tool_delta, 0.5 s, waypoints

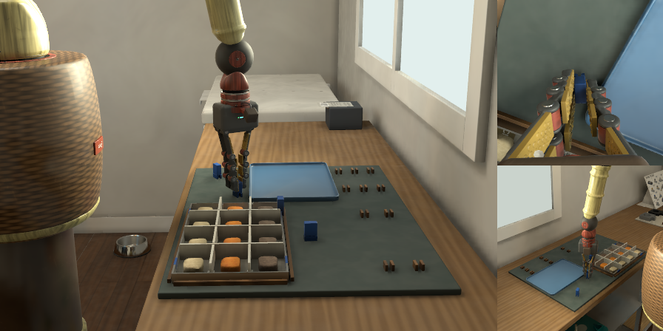R -35 437 1384, 0 100 0, 89 0 46, 12. Camera 487, -1 28 96, 100 2 0

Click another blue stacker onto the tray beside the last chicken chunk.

R480463446500500517488
